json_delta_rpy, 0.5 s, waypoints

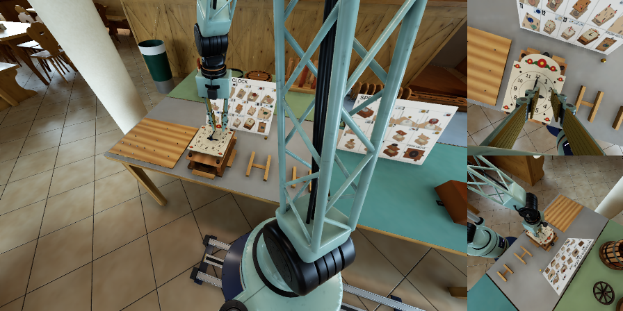R 590 -57 189, 1 0 -100, -60 -80 0, 33. Base. Head -30 50. Camera 46 172 671, 55 -32 -77, -50 -87 0

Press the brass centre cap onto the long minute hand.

{"arm": {"position": {"x": -22.6, "y": -181.2, "z": -64.5}, "rotation": {"roll": -0.1, "pitch": 0.3, "yaw": -1.3}}, "base": {"forward": 0.0, "left": 0.1, "turn_left": 0.0}}
